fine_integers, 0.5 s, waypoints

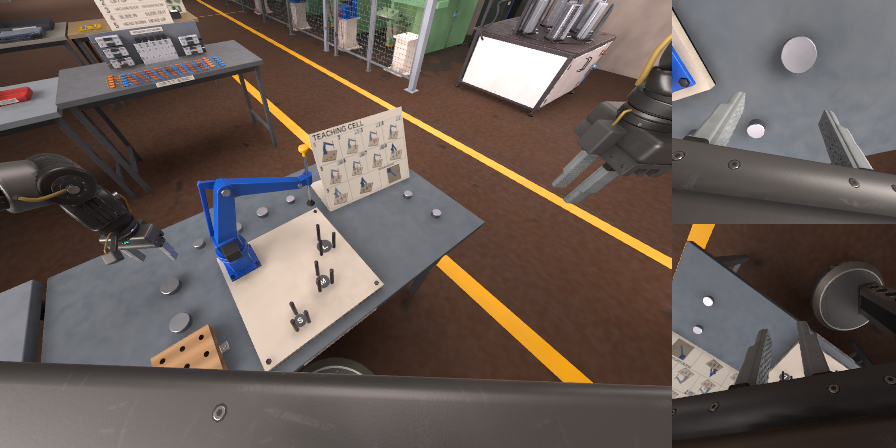R 420 -390 403, 0 0 -100, -100 4 0, 28. L 427 526 105, 0 0 -100, -11 99 1, 80. Base. Head 2 52. Camera 125 2 671, 61 2 -79, 3 -100 0
41982,-38966,40276,-21792,22624,-60,2830,42732,52601,10533,1790,-31327,-76,8000,0,0,0,312,9161

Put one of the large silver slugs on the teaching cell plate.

41980,-38978,40243,-21790,22628,-60,2830,38413,53398,3157,-7540,-30470,-12,8000,9,2,0,312,9160
